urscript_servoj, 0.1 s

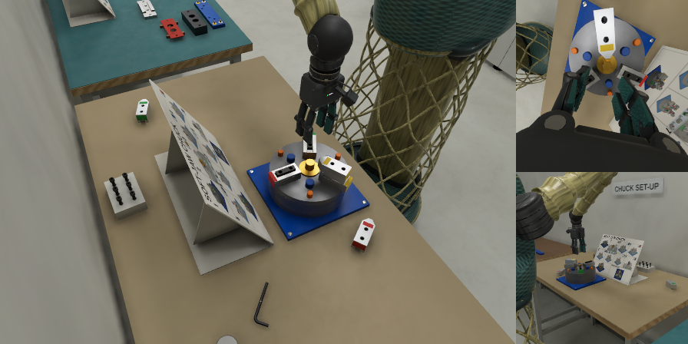R joints 118 9 51 104 113 53 -2, 663 99 215, 1 0 -100, 98 -18 1, 50. Torso joints 804. Base. Camera 1217 496 832, -44 -47 -76, -74 68 1
servoj([2.0518, 0.1620, 0.8895, 1.8151, 1.9685, 0.9289, -0.0351])
rq_move(141)
set_torso([0.804])
set_base([0.000, 0.000, 0.0000])

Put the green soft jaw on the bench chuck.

servoj([2.1029, 0.2255, 0.7854, 1.8752, 1.9970, 0.8607, 0.2604])
set_base([0.000, 0.000, 0.0001])
